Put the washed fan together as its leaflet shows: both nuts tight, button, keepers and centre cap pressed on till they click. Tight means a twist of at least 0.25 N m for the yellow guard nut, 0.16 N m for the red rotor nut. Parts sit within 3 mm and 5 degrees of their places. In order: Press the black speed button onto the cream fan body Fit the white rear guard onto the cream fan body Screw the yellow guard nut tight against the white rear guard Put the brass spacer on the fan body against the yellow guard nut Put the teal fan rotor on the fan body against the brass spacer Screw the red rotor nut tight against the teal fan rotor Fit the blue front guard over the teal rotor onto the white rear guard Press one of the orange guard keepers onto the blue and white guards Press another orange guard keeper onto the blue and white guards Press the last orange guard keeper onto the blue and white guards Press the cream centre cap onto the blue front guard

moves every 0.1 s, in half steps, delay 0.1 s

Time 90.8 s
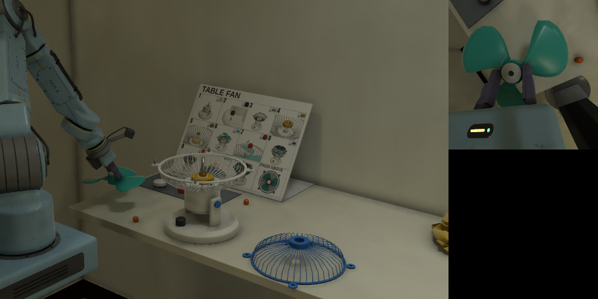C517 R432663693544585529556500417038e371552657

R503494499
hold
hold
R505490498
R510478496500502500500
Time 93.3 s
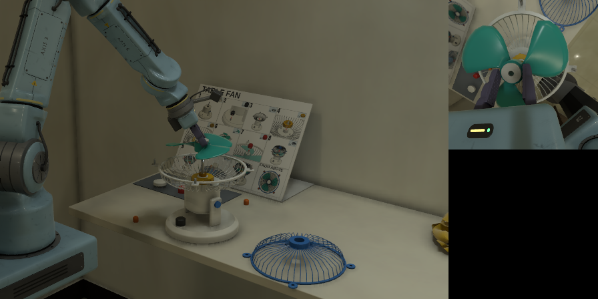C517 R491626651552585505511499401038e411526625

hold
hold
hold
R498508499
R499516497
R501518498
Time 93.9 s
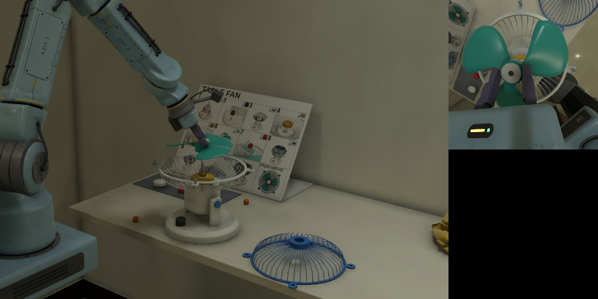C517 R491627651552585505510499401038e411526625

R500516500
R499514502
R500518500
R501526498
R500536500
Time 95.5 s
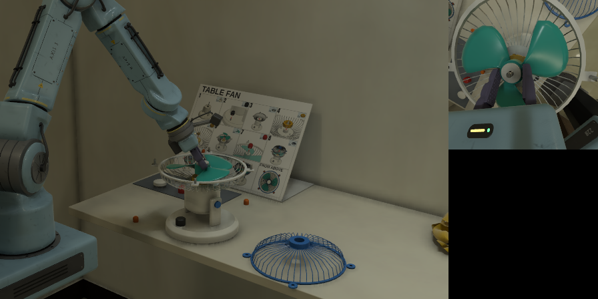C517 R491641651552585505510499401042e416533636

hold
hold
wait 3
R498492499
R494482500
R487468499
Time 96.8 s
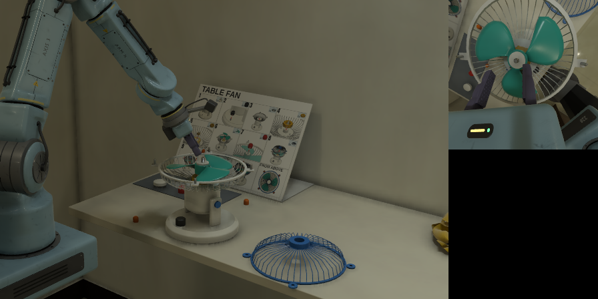C517 R487632653549587505511500401050e411528629

R474498582496496522500e523508507
R472506597496496526500e533518520
R473514601497496529500e539530533
R472524603496496531500e542540547
R476540598495498528500
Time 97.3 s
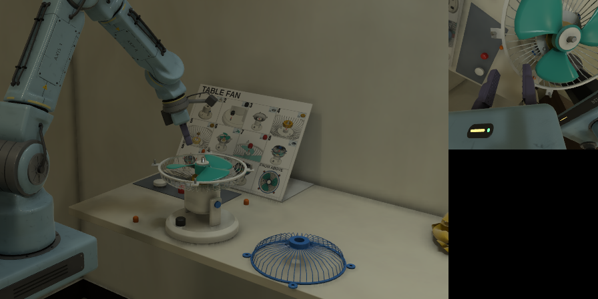C517 R480633677529596504515499401041e418531631

R482556590497500525500
R486572578498500521500
R490582569498498516500
R492586564499498513500
R493586562500498511500
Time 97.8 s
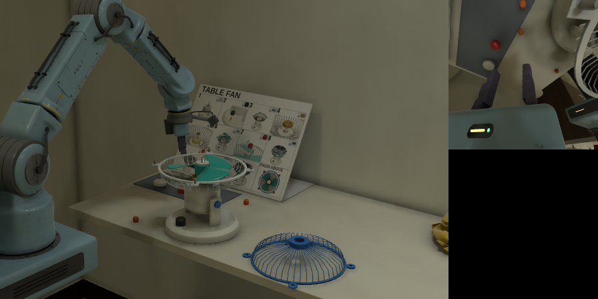C517 R476651699509600500517499401041e430548648

R493580555499500508500
R496570548500500506500
R495556539500498506500e510558534
R498542527500500504500
R496530520500500504500
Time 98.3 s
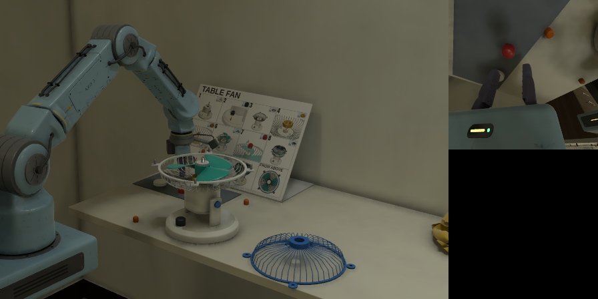C517 R474669712502600499518499402041e436567660

R499516513
R502508505
hold
hold
hold
hold
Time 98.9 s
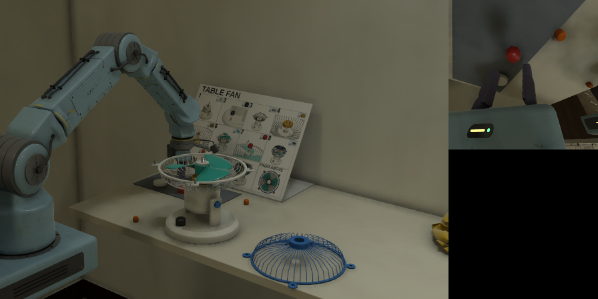C517 R474673714500600500517500402041e437572662

R500506500
R502514501
R504526501
R506536502
R504538501
R502532501
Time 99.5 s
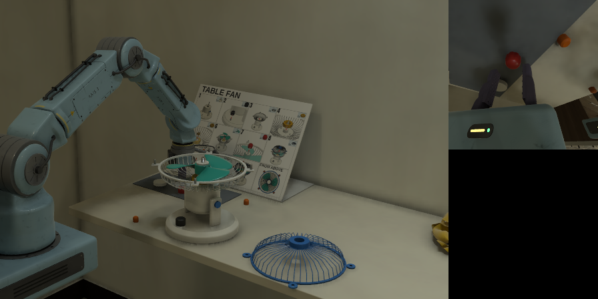C517 R475678715500600500517500402041e439575663

R502522501
R500514500500500500491
R499506504
R498502506
R500500504
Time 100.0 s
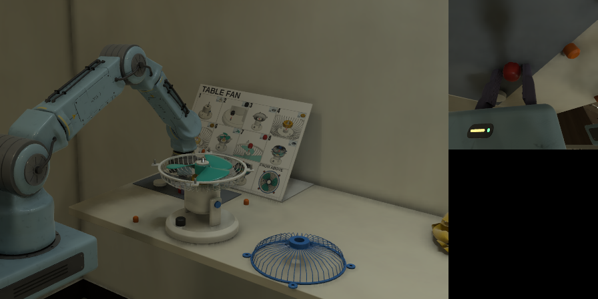C517 R475683715500600499517499402032e440579665

hold
R500500500
R498500499500500500468
hold
R500500500
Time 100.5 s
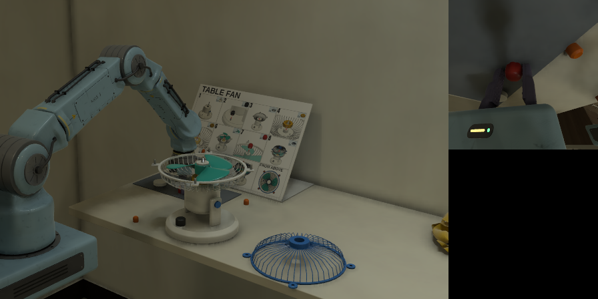C517 R475683715500600499517499402031e440580665

hold
hold
hold
hold
hold
R500492500
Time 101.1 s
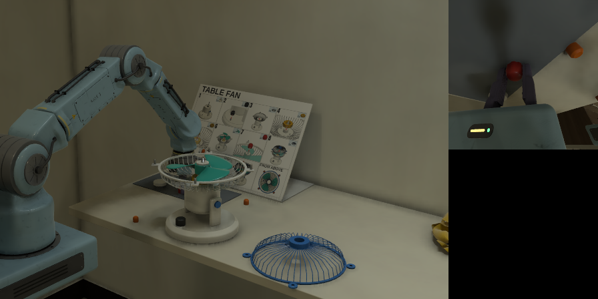C517 R475683716500600500517500402026e440580665

R500482500
R501470496
R502460490
R506452481500502500500
R505448476500504500500
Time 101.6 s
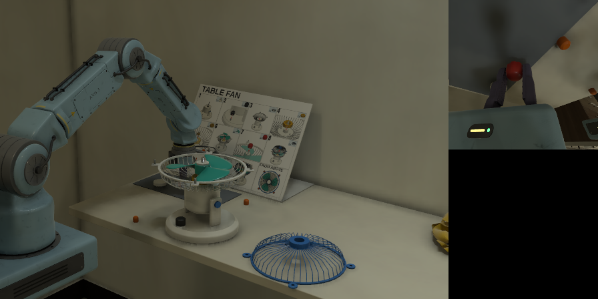C517 R475676714500600500517500402026e439575663

R506454474
R504462478
R504474484
R503484493498502499500
R501494496
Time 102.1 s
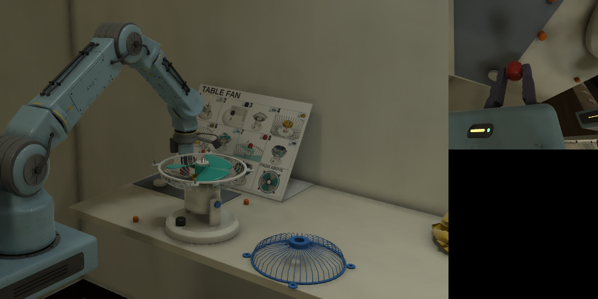C517 R477666708500600500515500401026e439565657

hold
hold
hold
R501492496e494494498
R503480488e492484493
R504462478500502500500
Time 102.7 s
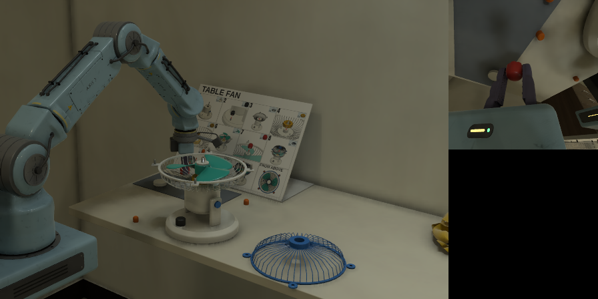C517 R477665708501600499515499401026e438564657

R507446466499504502500
R511426457500506500500
R513414447500506500500
R512412438500506500500
R517420431499508502500
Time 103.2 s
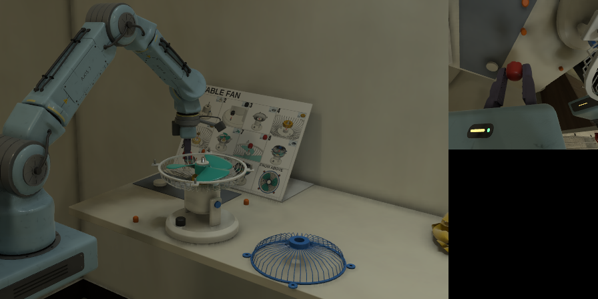C517 R479649698501600499511499401026e436551648

R518434421499512502500e485446445
R521446409500514500500
R522464401500514500500
R526482398497516501500
R523494406497516501500
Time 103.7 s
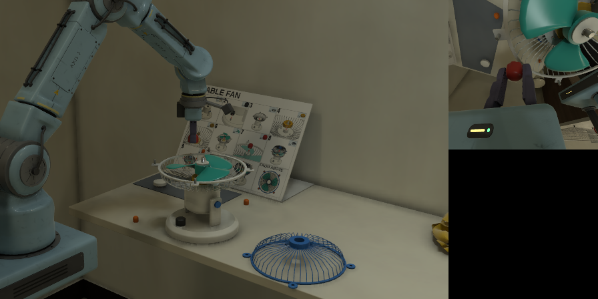C517 R484632675500600500500500400026e433536631

R517498419500516500500
R517502431500514500500
R515504446500510500500
R509502467500506500500
R504500480
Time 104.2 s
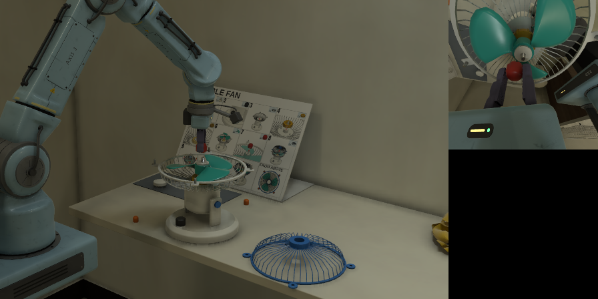C517 R489632655500600500487500401026e434532621

R502502490498502499500
hold
hold
hold
hold
R500502500502500501500
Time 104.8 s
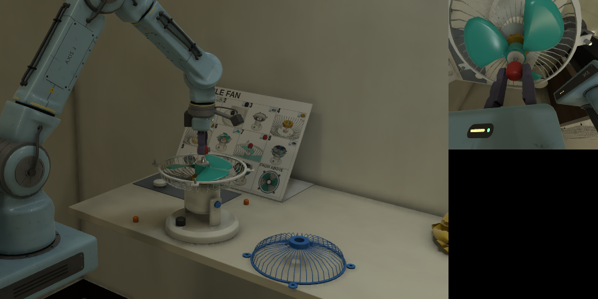C517 R489632652500600499485499401026e434531620

R500506500
R501510498
R500514500
R500514500
R500514500
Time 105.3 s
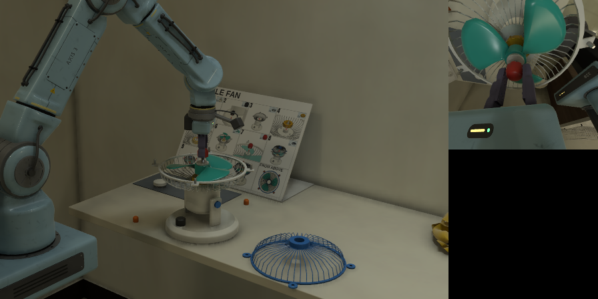C517 R489635652500600500485500401026e435532620

R500512500
R500510500
hold
R500502500
hold
hold
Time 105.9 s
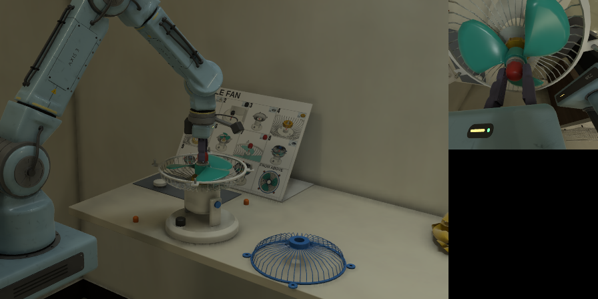C517 R489637652500600500485500401026e436533621

R497502501500522500500
R494502500500548500500e484502517
R492502503500574500500
R490502504500594500500
R491502507500604500500
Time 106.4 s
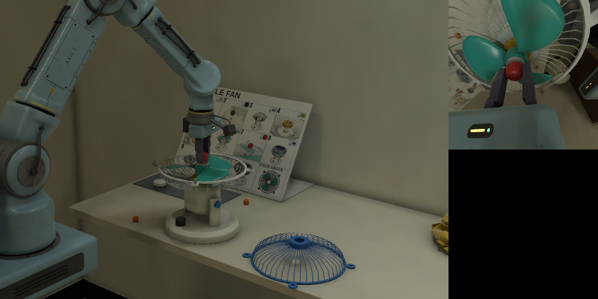C517 R488637653500600500446500416026e433533624

R492502510500606500500e472510538
R494502510498606499500
R496502511497606501500
R498502510500608500500
R500502511500606500500e475522546
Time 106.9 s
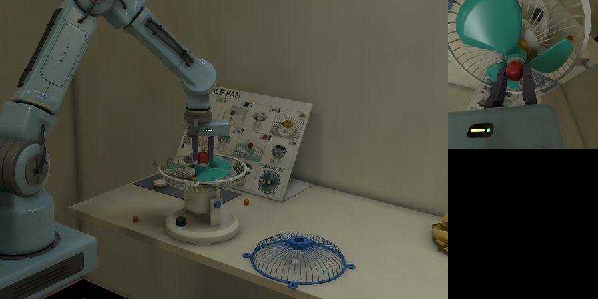C517 R486637655500600500400500499026e426535634

R503502510499606502500
R504502510499606502500
R508502507499608502500
R509502506499608502500e481538553
R509502504499608502500
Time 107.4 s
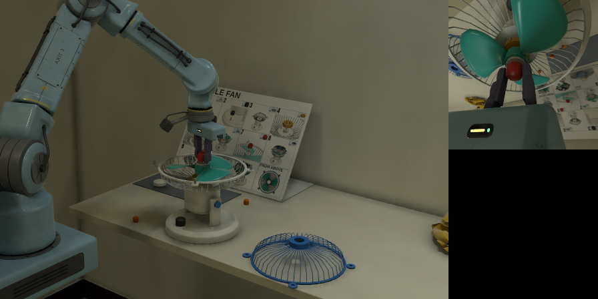C517 R488637658500600500444500583026e420542645

R512502503499608502500
R511502500499608502500
R512502498499606502500e488550547
R510502496500604500500e490554548
R511502494498606499500e491554544
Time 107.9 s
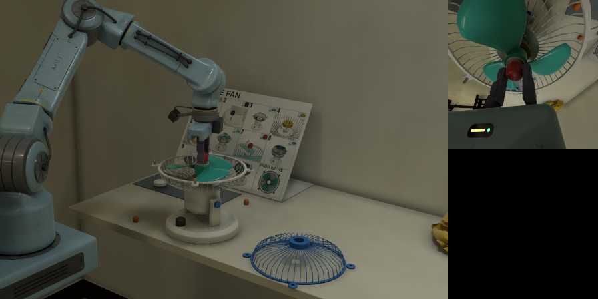C517 R491637658500600500539500592026e416553658

R508502490500606500500e495554539
R506502490498606499500e496556537
R504502489497606501500e497558535
R503502488500606500500e499560534
R501502487500608500500e498560532
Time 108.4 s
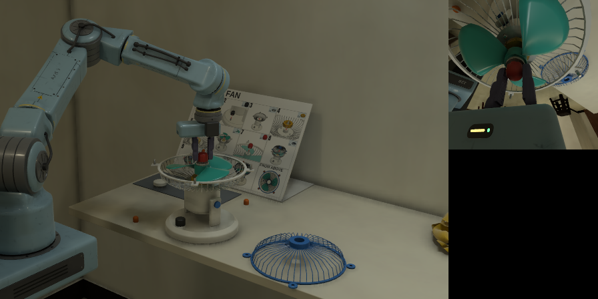C517 R493637656500600500599500517026e414567668

R499502487500602500500e500558528
R497502490500584500500
R499502493500562500514
R500502494500534500512
R504500495
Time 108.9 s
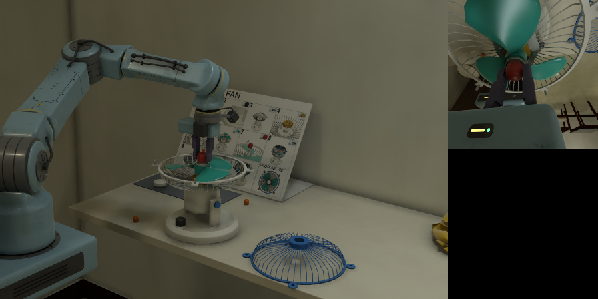C517 R492636654500600501583500445030e414580675

hold
R505500498499496502500
R504502501499478502500
R504500506500454500500
R502498512501424498500
